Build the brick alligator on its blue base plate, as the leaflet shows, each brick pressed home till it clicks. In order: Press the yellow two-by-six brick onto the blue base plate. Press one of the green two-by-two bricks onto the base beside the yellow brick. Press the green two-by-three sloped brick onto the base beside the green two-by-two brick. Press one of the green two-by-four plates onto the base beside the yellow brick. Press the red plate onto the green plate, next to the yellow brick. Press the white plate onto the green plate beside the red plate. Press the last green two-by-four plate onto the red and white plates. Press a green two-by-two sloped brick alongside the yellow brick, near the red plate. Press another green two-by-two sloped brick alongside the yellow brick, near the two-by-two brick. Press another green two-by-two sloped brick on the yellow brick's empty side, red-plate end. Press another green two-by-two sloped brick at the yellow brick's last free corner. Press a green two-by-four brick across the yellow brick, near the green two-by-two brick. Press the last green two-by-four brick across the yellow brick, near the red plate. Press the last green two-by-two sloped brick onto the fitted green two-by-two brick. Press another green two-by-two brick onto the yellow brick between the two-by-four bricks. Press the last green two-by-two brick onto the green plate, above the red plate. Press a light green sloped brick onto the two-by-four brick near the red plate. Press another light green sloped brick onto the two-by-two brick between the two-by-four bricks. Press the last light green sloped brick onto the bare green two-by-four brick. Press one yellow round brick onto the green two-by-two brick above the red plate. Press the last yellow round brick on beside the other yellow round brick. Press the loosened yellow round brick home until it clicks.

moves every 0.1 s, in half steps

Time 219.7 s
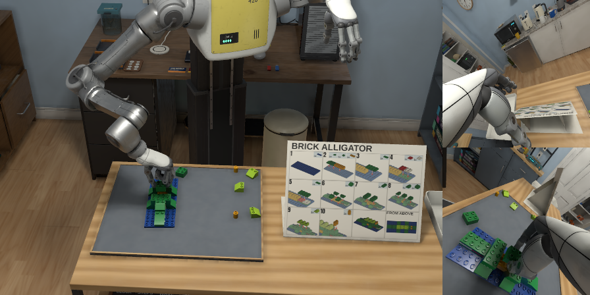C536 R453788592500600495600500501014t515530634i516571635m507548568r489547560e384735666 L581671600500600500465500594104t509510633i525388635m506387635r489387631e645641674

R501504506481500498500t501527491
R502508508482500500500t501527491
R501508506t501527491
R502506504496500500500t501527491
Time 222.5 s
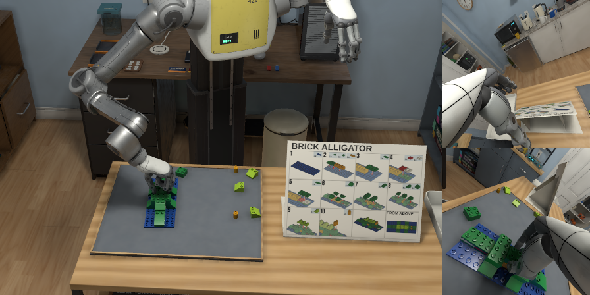C536 R453794592501600499600499500014t515529634i516571635m507548568r489547560e386738666 L581671600500600500465500594104t509510633i525388635m506387635r489387631e645641674

R502504504t500527491
R501510502t500528491
R501516502t500528491
R501520502t500528491
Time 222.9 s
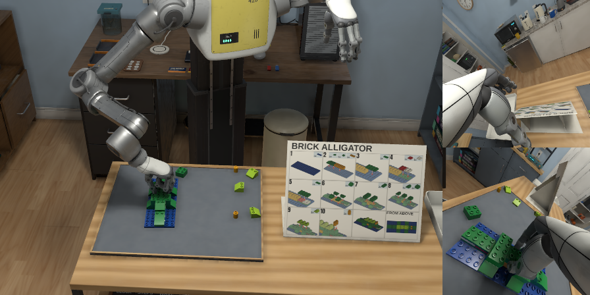C536 R453795592501600499600499500014t515529634i516571635m507548568r489547560e387738666 L581670601500600500465500594104t509510633i525388635m506387635r489387631e645641674

R501520502t499528491
R501522502t503528490
Rt503528490
Rt503528491
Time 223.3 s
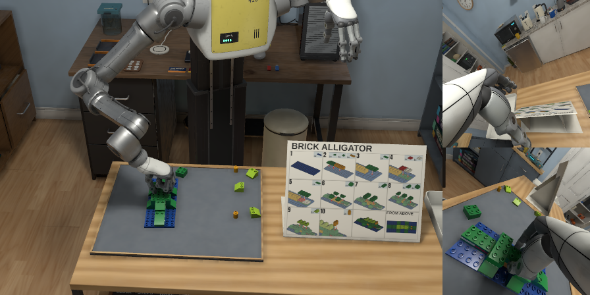C536 R453796592501600498600499500014t515529634i516570634m507548568r489547560e387738666 L582670601500600500465500594104t509510633i525388635m506387635r489387631e645641674

Rt503528491
R499516503t503529491
R499508503t503529491
R499498503t502522494i503481494
R499498503t501508498i501493498
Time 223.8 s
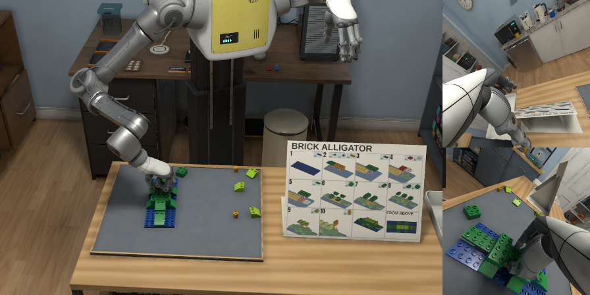C536 R453795592501600499600499500014t515528634i516570634m507548568r489547560e387738666 L582671600500600500465500594104t509510633i525388635m506387635r489387631e645641674

Rt500499500i500499500
Ri500500499
Rt500499500i500500499
Ri500501500
